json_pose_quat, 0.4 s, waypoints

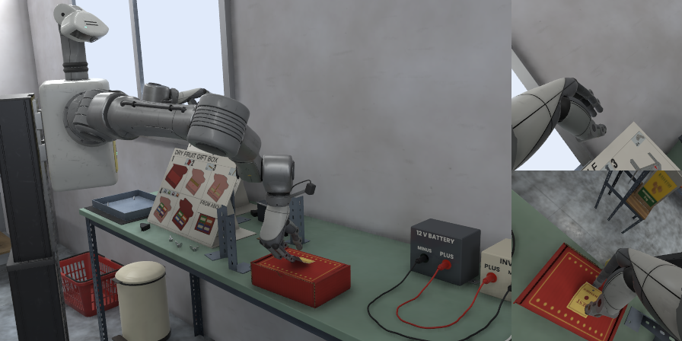R 521 -346 93, 49 23 -84, -76 -35 -54, 21, tips 13 15 135, 18 55 135, 7 49 68, -12 46 60. L 538 430 393, 64 0 -77, -77 0 -64, 24, tips 15 -31 135, 25 -71 135, 7 -71 135, -11 -43 71. Base. Camera 19 -1554 613, 32 92 -22, 94 -33 -5
{"right": {"position": [0.521, -0.346, 0.093], "rotation": [0.240, -0.809, 0.515, -0.151], "gripper": 0.021, "thumb": [0.013, 0.015, 0.135], "index": [0.018, 0.055, 0.135], "middle": [0.007, 0.049, 0.068], "ring": [-0.012, 0.046, 0.060]}, "left": {"position": [0.538, 0.430, 0.393], "rotation": [0.240, -0.665, 0.665, -0.242], "gripper": 0.024, "thumb": [0.015, -0.031, 0.135], "index": [0.025, -0.071, 0.135], "middle": [0.007, -0.071, 0.135], "ring": [-0.011, -0.043, 0.071]}, "base": [0.000, 0.000, 0.000]}

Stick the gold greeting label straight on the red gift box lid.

{"right": {"rotation": [0.194, -0.821, 0.522, -0.123], "gripper": 0.025, "thumb": [0.012, 0.010, 0.135], "middle": [0.007, 0.048, 0.069]}, "left": {"ring": [-0.011, -0.044, 0.070]}}
